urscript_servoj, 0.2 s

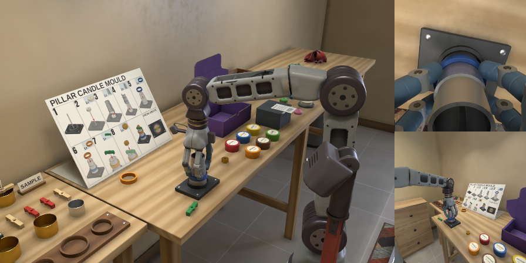R joints -20 -3 106 -1 77 96, 654 128 65, 0 -1 -100, 23 -97 1, 35, tips 19 -25 146, 18 26 147, -18 25 144, -18 -27 147. Torso joints 34. Base. Camera 55 976 695, 52 -74 -43, -82 -58 0
servoj([-0.3409, -0.0604, 1.8528, -0.0097, 1.3478, 1.6833])
rq_move(184)
set_thumb([0.019, -0.025, 0.146])
set_index([0.018, 0.026, 0.147])
set_middle([-0.018, 0.025, 0.144])
set_ring([-0.018, -0.027, 0.147])
set_torso([0.034])
set_base([0.000, 0.000, 0.0000])

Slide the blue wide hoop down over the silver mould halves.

servoj([-0.3335, -0.0623, 1.8590, 0.0065, 1.3409, 1.6744])
rq_move(159)
set_thumb([0.019, -0.034, 0.147])
set_index([0.018, 0.033, 0.147])
set_middle([-0.018, 0.033, 0.147])
set_ring([-0.018, -0.033, 0.147])
